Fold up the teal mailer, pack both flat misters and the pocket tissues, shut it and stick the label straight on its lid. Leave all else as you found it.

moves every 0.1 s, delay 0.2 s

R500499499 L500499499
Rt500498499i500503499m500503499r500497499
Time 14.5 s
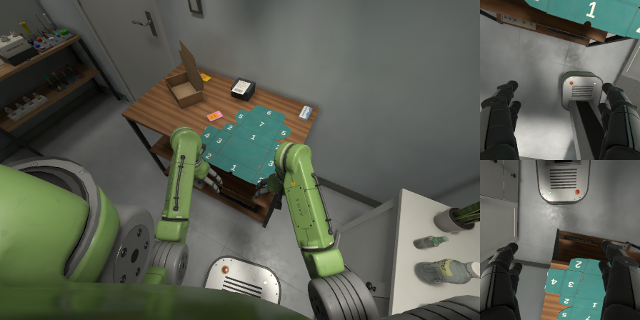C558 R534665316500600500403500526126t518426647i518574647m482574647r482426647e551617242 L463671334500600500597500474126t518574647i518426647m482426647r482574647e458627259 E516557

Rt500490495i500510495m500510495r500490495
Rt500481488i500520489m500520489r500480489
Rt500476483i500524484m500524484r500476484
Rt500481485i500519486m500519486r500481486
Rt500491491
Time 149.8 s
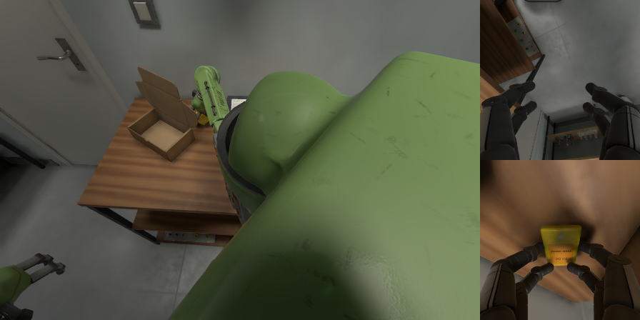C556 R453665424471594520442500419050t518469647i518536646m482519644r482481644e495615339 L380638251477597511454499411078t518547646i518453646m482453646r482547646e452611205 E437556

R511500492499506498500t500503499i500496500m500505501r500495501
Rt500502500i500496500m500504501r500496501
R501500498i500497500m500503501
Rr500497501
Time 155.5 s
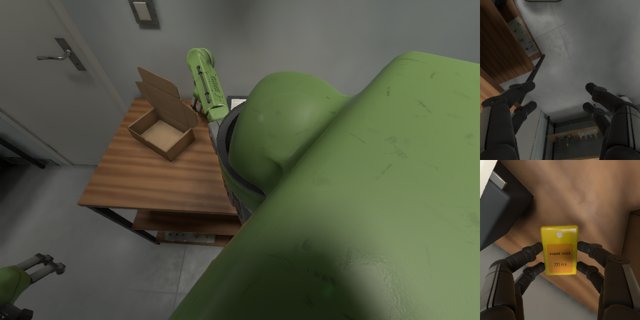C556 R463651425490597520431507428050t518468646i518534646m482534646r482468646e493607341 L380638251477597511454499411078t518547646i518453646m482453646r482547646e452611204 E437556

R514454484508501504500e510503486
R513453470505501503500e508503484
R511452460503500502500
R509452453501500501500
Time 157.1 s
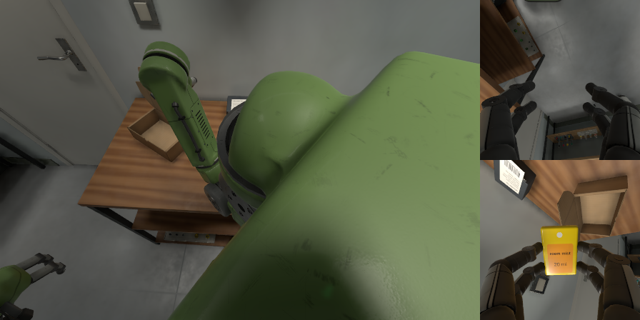C556 R450593374475565572427535442050t518468646i518533646m482534646r482468646e494619301 L380638251477597511454499411078t518547646i518453646m482453646r482547646e452611205 E437556

R477535446489500499500
R480537445485500499500
R481538445484500498500
R481539445484500498500
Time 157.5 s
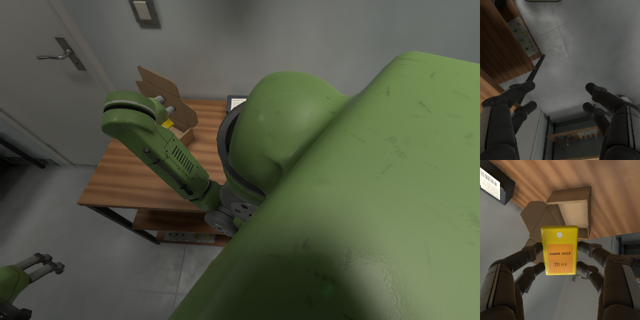C556 R437604353475568569427533441050t518468646i518533646m482534646r482468646e495622290 L380637251477597511454499411078t518547646i518453647m482453646r482547646e452610205 E437556

R480539444484500498500
R480539444484500498500
R481539444484500498500
R481539444484500498500
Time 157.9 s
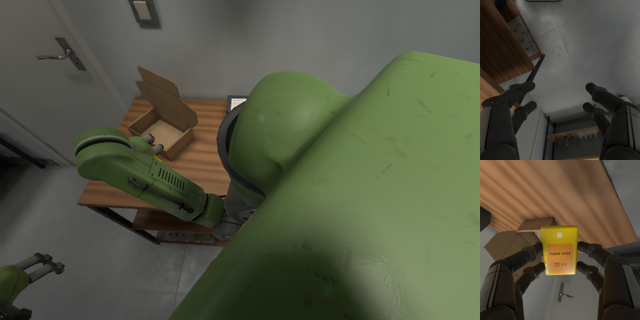C556 R429620330477581553427522435050t518468646i518533646m482534646r482468646e500619285 L380637251477597511454499411078t518547646i518453646m482453646r482547646e452610205 E437556

R482536447485500498500
R489523466490500498500
hold
hold
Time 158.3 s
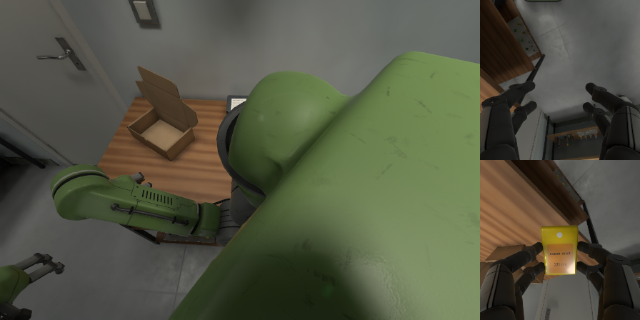C556 R421636306480591536428511432050t518468646i518533646m482534646r482468646e500617282 L380637251477597511454499411078t518547646i518453647m482453646r482547646e452610205 E437556

hold
hold
hold
R502499501
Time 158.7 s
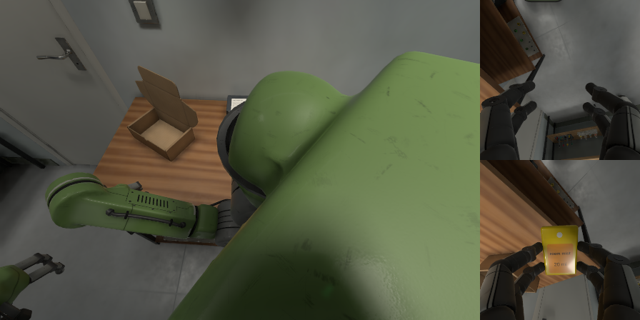C556 R420639303481593532428509431050t518468646i518533646m482534646r482468646e500616282 L380637251477597511454500411078t518547646i518453646m482453646r482547646e452610205 E437556

hold
hold
R501499500
hold
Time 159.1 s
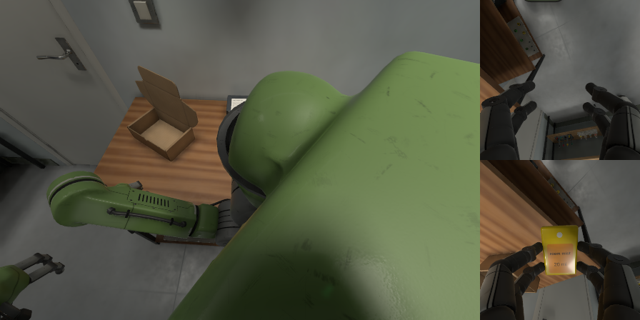C556 R420638304481593532428509431050t518468646i518533646m482534646r482468646e500616282 L380637251477597511454500411078t518547646i518453646m482453646r482547646e452610205 E437556

hold
B495498494
B484494481
B468488464
B455484450
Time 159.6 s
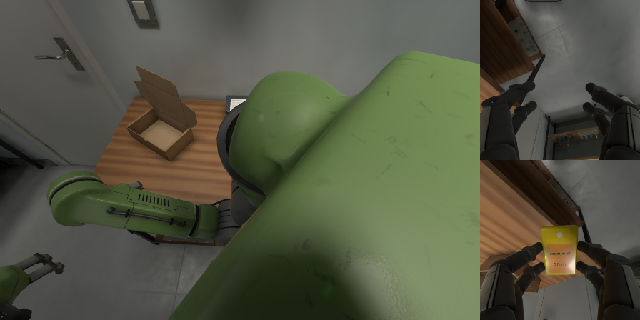C556 R421639304481593532428509431050t518468646i518533646m482534646r482468646e500616282 L381637251478597511454500411078t518547646i518453647m482453646r482547646e453610205 E437556

B447481440
B443480436
B445481438
R497501499500500500500 B453484446
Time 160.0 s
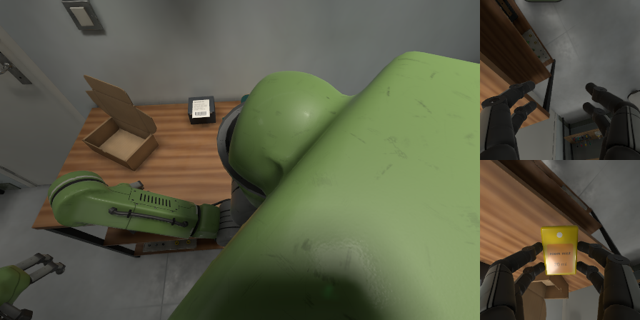C556 R421638303481593532428509431050t518468646i518533646m482534646r482468646e497616282 L381637251477597511454499411078t518547646i518453646m482453646r482547646e450610203 E437556

B465488458
B479492475
B491495489
B493491488
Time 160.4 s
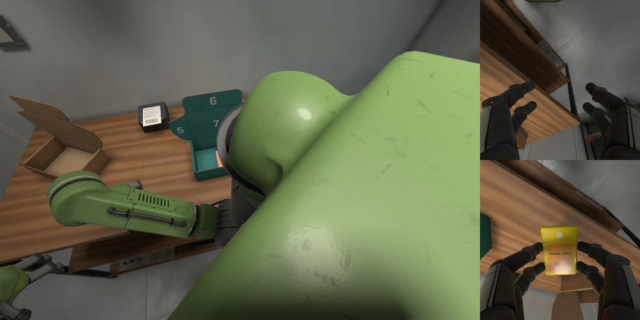C556 R419638303480593532428508431050t518468646i518533646m482534646r482468646e496616282 L379636251477597511454499411078t518547646i518453646m482453646r482547646e449611205 E437556

B485480476
B475468461
B467458450
B462453443
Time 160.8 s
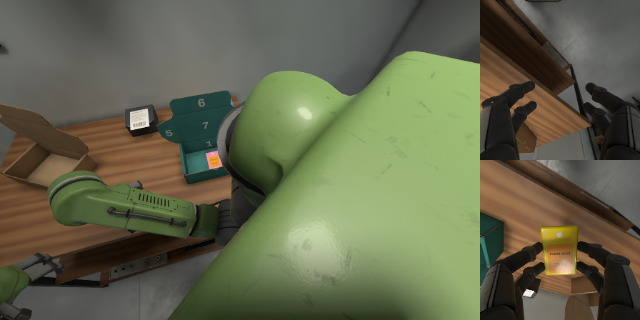C556 R422639304482593533428510431050t518468646i518533646m482534646r482468646e502616283 L382638252478597512454501411078t518547646i518453646m482453646r482547646e454610205 E437556

B461452441
B464456445
B470463453
B478473465
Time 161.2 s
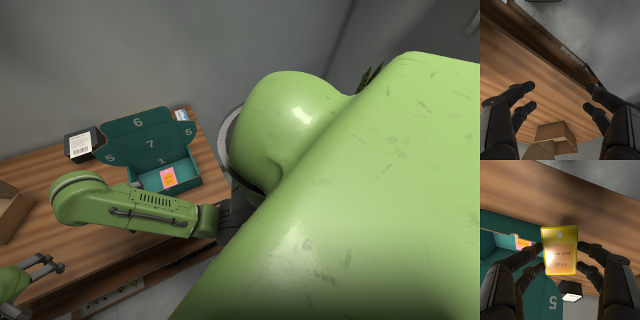C556 R420638303480593532428508431050t518468646i518533646m482534646r482468646e495616279 L380636250477597511454499411078t518547646i518453646m482453646r482547646e449610201 E437556

B487484479
hold
hold
hold
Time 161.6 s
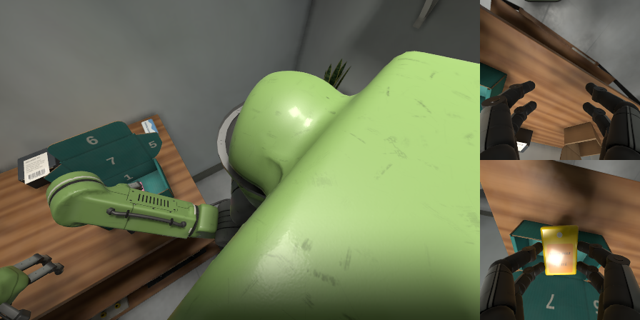C556 R419638303480593532428508431050t518468646i518533646m482534646r482468646e498616281 L379636250477597511454499411078t518547646i518453646m482453646r482547646e450611204 E437556

hold
hold
hold
hold
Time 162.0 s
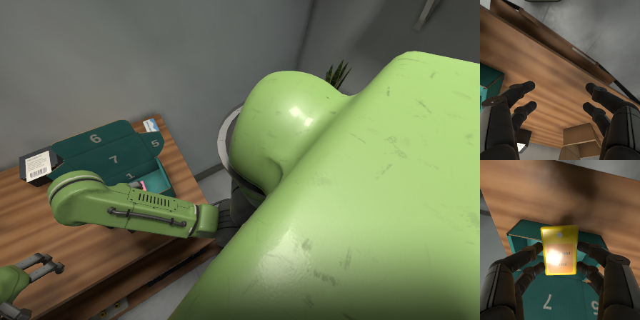C556 R420639304481593532428509431050t518468646i518533646m482534646r482468646e501616283 L381637251477597511454500411078t518547646i518453646m482453646r482547646e453610206 E437556

hold
hold
E501500
E515500
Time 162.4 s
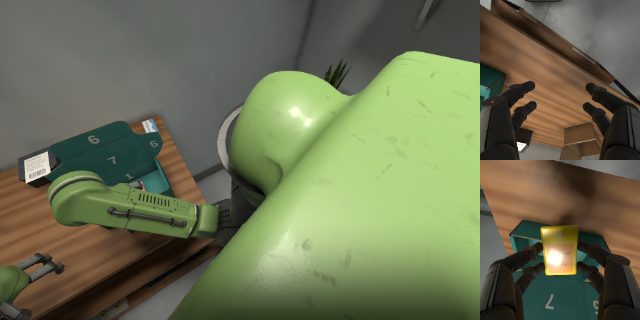C556 R420638304481593532428509431050t518468646i518533646m482534646r482468646e500616282 L380637251477597511454499411078t518547646i518453646m482453646r482547646e452610205 E437556

E542500
E577500
E609500
E629500
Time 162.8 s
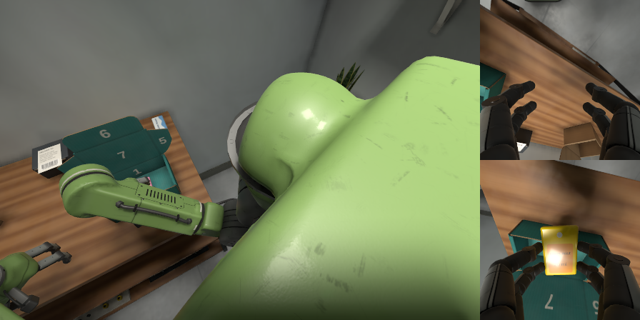C556 R427638310484593534422509438050t518468646i518533646m482534646r482468646e505616282 L382637262478597513446500416078t518547646i518453646m482453646r482547646e450610210 E442556

E635500
E624500
E599500
E563500
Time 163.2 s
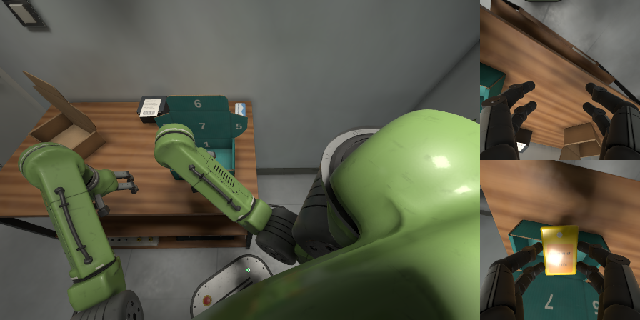C556 R475638338503593537402509485050t518468646i518533646m482534646r482468646e529616274 L413637317488597522411500453078t518547646i518453646m482453646r482547646e445610239 E471556

hold
hold
hold
hold
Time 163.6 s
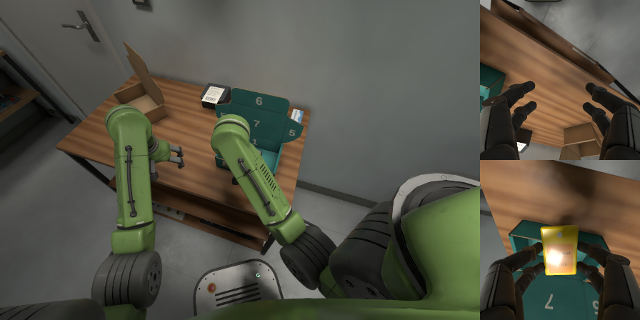C556 R505638341513593535401509512050t518468646i518533646m482534646r482468646e539616265 L439637338494597525402500479078t518547646i518453646m482453646r482547646e449610254 E487556

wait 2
R507502521495505504500
R514506542491511507500
R517508551489513509500
R516512546488512508500
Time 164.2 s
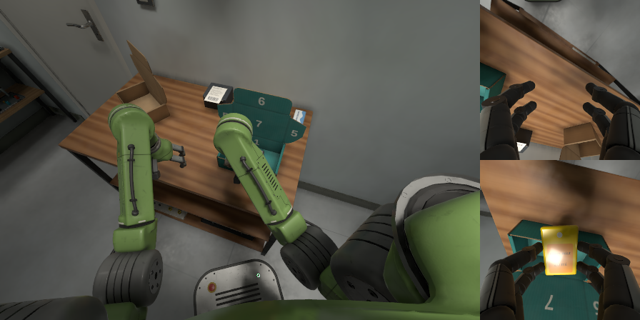C556 R507639344512594532401507515050t518468646i518533646m482534646r482468646e539615268 L440637339495597525402500480078t518547646i518453646m482453646r482547646e449610255 E488556

R513519535489509507500
R509527522490506506500
R505535510491503505500
R502539503491501504500
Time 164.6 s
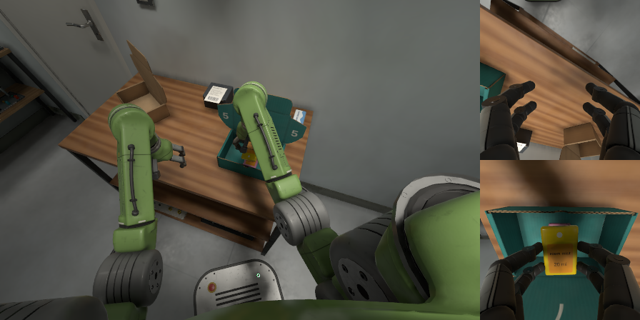C556 R513645362506599514405501531050t518468646i518533646m482534646r482468646e536609285 L440637339494597525402500480078t518547646i518453646m482453646r482547646e450610254 E488556

R500532500494500502500
R500520499497500501500
R500510499
R500504499
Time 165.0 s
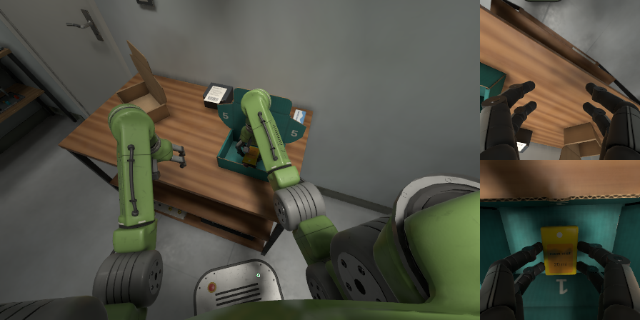C556 R514659365501600501406500533050t518468646i518533646m482534646r482468646e536611292 L440637339494597525402500480078t518547646i518453646m482453646r482547646e449610254 E488556

hold
hold
hold
R500499499t500507499i500488498m500488498r500511498
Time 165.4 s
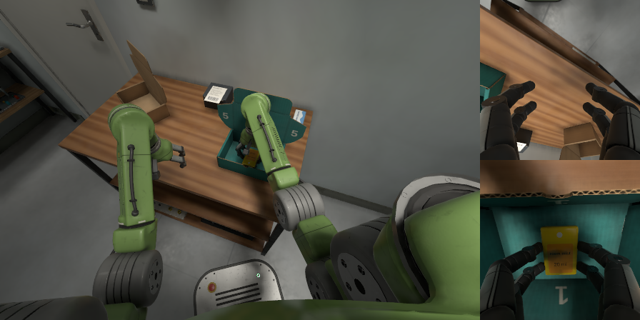C556 R514662365500600500406500533050t518468646i518533646m482534646r482468646e536612292 L440637339495597525402500480078t518547646i518453646m482453646r482547646e449610254 E488556

Rt500502500i500496500m500496500r500504500
Rt500499500i500501500m500501500r500499500
Rt500499500i500501500m500501500r500499500
R500496499t500499500i500502500m500502500r500498500
R501490499501500500500t500498500i500502500m500502500r500498500
R501472498505499498500t500494500i500505500m500505500r500494500e500495496
R504454496509499496500t500489500i500511500m500510500r500489500e500493491
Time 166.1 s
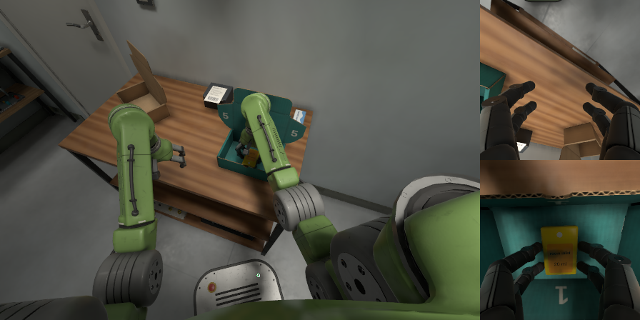C556 R513662364500600500406500533054t518465647i518536646m482536646r482466646e536612292 L440637339495597525402500480078t518547646i518453646m482453646r482547646e449610254 E488556

R512446493512498494500t500490500m500510500r500490500e502492486
R522449490513496492500r500493500e505492481 Le500500500
R534453488513493490500m500503500e508499478
R543456486513491487500e510503475
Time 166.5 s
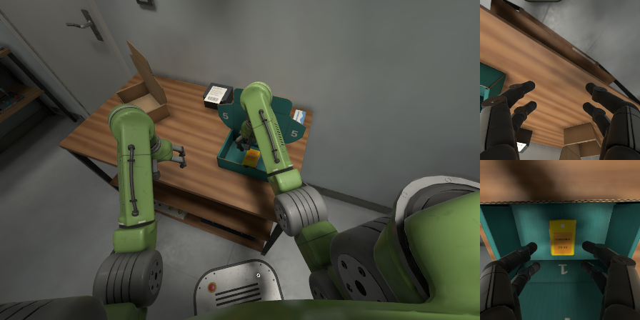C556 R516646364505599512405501532073t518456647i518544646m482544647r482456647e536610287 L440637339495597525402500480078t518547646i518453646m482453646r482547646e450611254 E488556

R550458485513490485500
R554458484513490484500
R554460487512491485500
R553463493510491487500
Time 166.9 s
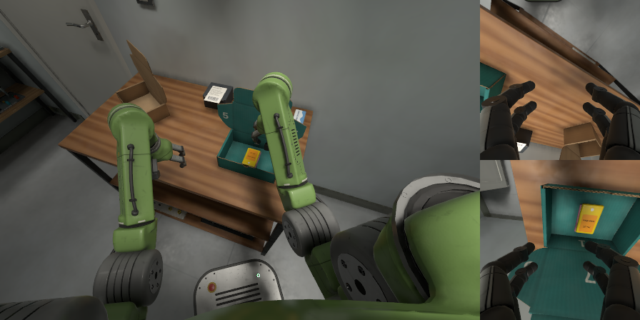C556 R532627359518593532403511521077t518453647i518547646m482547647r482454647e541610277 L440637339495597525402500480078t518547646i518453646m482453646r482547646e449610254 E488556

R551466505507490492500
R548470519504489498500e514498525 Le500499500
R545476535502488505500
R541482546500488510500
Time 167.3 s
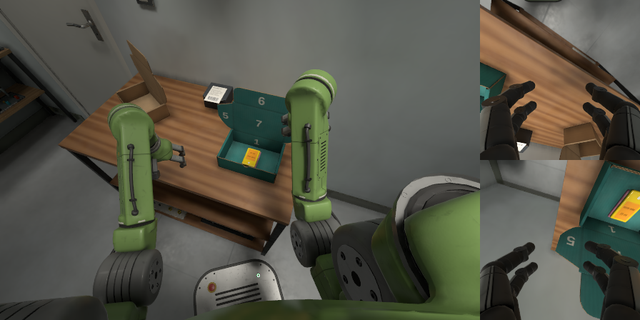C556 R554611358526583549403524510077t518453647i518547646m482547647r482454647e545614274 L440637339495597525402500480078t518547646i518453646m482453646r482547646e449611255 E488556

R534491550498491511500
R526502549498495510500
R515516546498501508500
R506528543497506507500
